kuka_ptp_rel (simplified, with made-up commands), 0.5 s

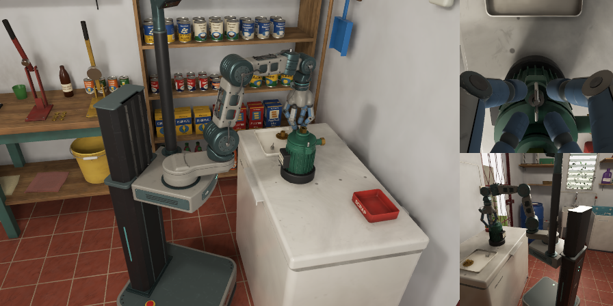R joints -33 -10 6 94 0 79 59, 459 332 224, 1 1 -100, 96 -28 1, 32, tips 0 -26 158, 28 0 157, 0 25 158, -25 0 158. Torso joints 581. Base. Camera 589 -1018 927, -25 80 -54, 95 31 1

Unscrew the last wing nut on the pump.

PTP_REL {A1 0.10, A2 0.28, A3 0.80, A4 0.08, A5 -1.11, A6 -0.20, A7 0.67}
GRIP(12.6)
SET_thumb({thumb_x 0.0, thumb_y 7.9, thumb_z 0.1})
SET_index({index_x -7.3, index_y 0.0, index_z 0.0})
SET_middle({middle_x 0.0, middle_y -8.7, middle_z 0.1})
SET_ring({ring_x 8.7, ring_y 0.0, ring_z 0.1})
